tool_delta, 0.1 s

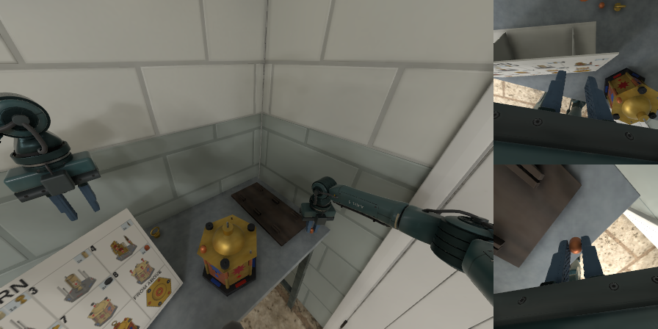R 254 568 436, 0 100 0, 100 0 1, 17. L -361 284 268, -1 100 0, 74 0 68, 28. Base. Camera 620, 0 53 85, 100 0 0

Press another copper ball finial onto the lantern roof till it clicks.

R474457473501499501492 L500500500500500500500 B500500500
